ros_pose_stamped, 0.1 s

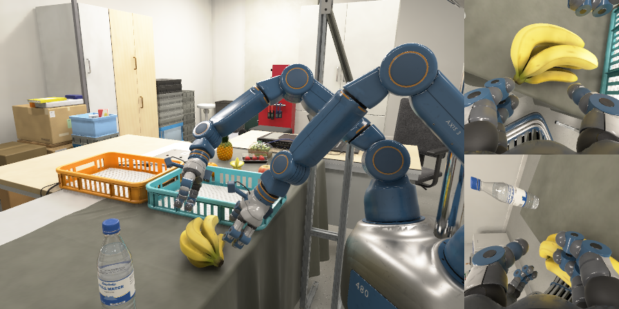R 576 -290 170, 46 62 -63, -10 -67 -73, 35, tips 0 -29 116, 15 28 117, -15 28 117. L 463 -202 112, 50 -36 -79, -36 -91 20, 70, tips 0 47 116, 15 -45 117, -15 -45 117. Camera 717 531 516, -31 -91 -26, -95 32 0
right_pose: {position: {x: 0.5762, y: -0.2902, z: 0.1699}, orientation: {x: -0.892, y: 0.140, z: -0.200, w: 0.380}}
right_gripper: {position: 0.0346}
right_thumb: {thumb_x: 0.0000, thumb_y: -0.0294, thumb_z: 0.1158}
right_index: {index_x: 0.0152, index_y: 0.0278, index_z: 0.1172}
right_middle: {middle_x: -0.0152, middle_y: 0.0278, middle_z: 0.1172}
left_pose: {position: {x: 0.4633, y: -0.2021, z: 0.1124}, orientation: {x: 0.934, y: -0.145, z: 0.290, w: 0.150}}
left_gripper: {position: 0.0698}
left_thumb: {thumb_x: 0.0000, thumb_y: 0.0472, thumb_z: 0.1159}
left_index: {index_x: 0.0152, index_y: -0.0453, index_z: 0.1175}
left_middle: {middle_x: -0.0152, middle_y: -0.0452, middle_z: 0.1175}

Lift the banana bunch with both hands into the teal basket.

right_pose: {position: {x: 0.6147, y: -0.2779, z: 0.1697}, orientation: {x: -0.895, y: 0.144, z: -0.153, w: 0.393}}
right_gripper: {position: 0.0351}
right_thumb: {thumb_x: 0.0000, thumb_y: -0.0298, thumb_z: 0.1159}
right_index: {index_x: 0.0152, index_y: 0.0280, index_z: 0.1170}
right_middle: {middle_x: -0.0152, middle_y: 0.0280, middle_z: 0.1170}
left_pose: {position: {x: 0.4467, y: -0.2087, z: 0.1051}, orientation: {x: 0.947, y: -0.083, z: 0.294, w: 0.102}}
left_gripper: {position: 0.0696}
left_thumb: {thumb_x: 0.0000, thumb_y: 0.0469, thumb_z: 0.1157}
left_index: {index_x: 0.0152, index_y: -0.0450, index_z: 0.1176}
left_middle: {middle_x: -0.0152, middle_y: -0.0450, middle_z: 0.1176}
